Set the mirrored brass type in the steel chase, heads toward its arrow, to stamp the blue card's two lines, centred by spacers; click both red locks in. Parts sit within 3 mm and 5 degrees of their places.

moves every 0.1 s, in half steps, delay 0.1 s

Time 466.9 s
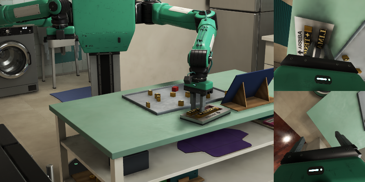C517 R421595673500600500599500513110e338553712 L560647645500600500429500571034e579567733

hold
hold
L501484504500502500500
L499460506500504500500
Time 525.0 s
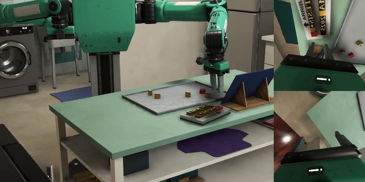C517 R421594673500600500599500513110e338552712 L582629662510599504460501592034e596555750

L490498580501592504500e543500572
L488500581501592504500
L487498582503590505500
L488500584505590504500
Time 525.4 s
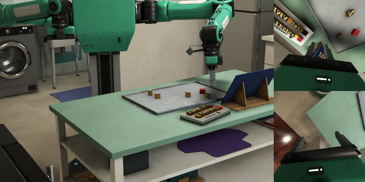C517 R421595673500600500599500513110e338553712 L580628679507600497528501596034e606555768

L489500583505592504500
L489500583505590504500e521504566
L488502584504590502500e517502563
L487504582504588502500e514508559
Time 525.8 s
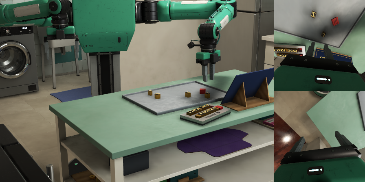C517 R421595673500600500599500513110e338553712 L578628697503600497583500556034e613557784

L489508578506584501500e511512554
L492520569506576501500e506508544
L493532556504562499500
L494536536503540500500
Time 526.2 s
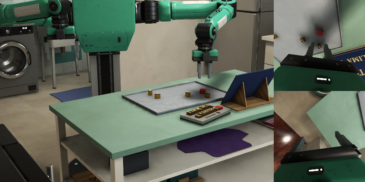C517 R421595673500600500599500513110e338553712 L576631714500600499600500496034e615559797

L495538521501520502500
L499524508500508500500
hold
hold
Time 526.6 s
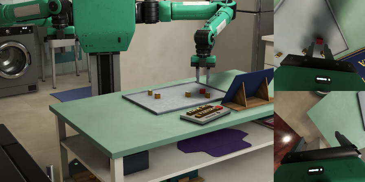C517 R421595673499600500599500513110e338553712 L575638719500600500597500476034e616560800

hold
hold
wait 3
L497510500490500502500
L497524500481500504500
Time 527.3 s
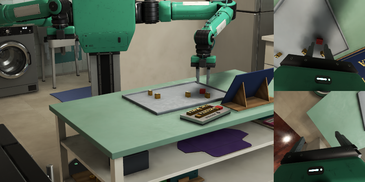C517 R421595673499600500599500513110e338553712 L575638719500600499597500476034e616560800

L500530503483500504500
L500530503490500502500
L498524501
L497514500
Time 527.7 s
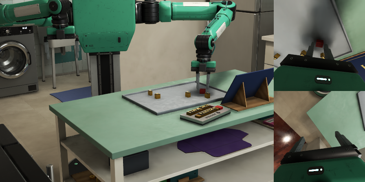C517 R421595673499600500599501513110e338553712 L575645719497599489597500476034e616562805

L498506501
hold
hold
hold
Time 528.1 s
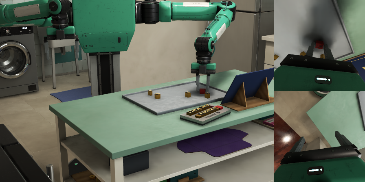C517 R421595673499600500599501513110e338553712 L575647719497599488597500476034e616562804

L498496501500500500466
hold
L498498501
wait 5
L498494501
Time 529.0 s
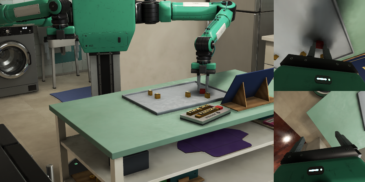C517 R421595673499600500599500513110e338553712 L575647719497599488597500476025e616562804

L497474500500498500500
L498450494500490500500
L499444474501462502500
L500452451502434503500
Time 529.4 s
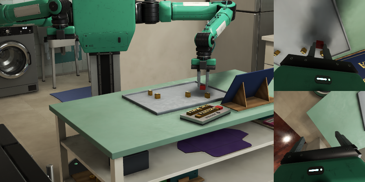C517 R421595673499600500599501513110e338553712 L575640717498599488599500483025e616562805

Re502500499 L498470438503418505500e491484428
L499486432503412505500
L499492432502412506500
L499496435500412507500
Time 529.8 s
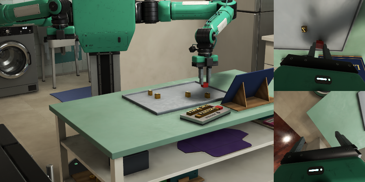C517 R421595673499600500599501513110e338552712 L576635703500600491590504544025e615559792

L499496435500410507500e481496430
L498496433499410506500e478492430
L498496431496410505500e478496437
L499496432495412506500e475500437
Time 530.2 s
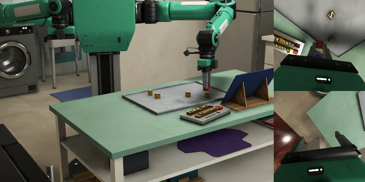C517 R421595673499600500599501513110e338553712 L576635688501600492541507591025e611558778

L500496434493412505500
L500496434493412505500
L500500437495414503500
L499504442494420502500e468500444
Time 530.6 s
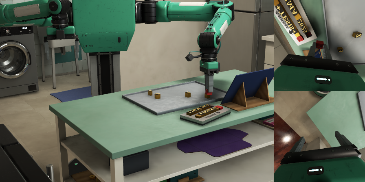C517 R421595673499600500599501513110e338552712 L576635673503599490475511596025e606559766

L499508450493432500500
L500512458494446499500
L500520476497466500500
L498526490497482500500
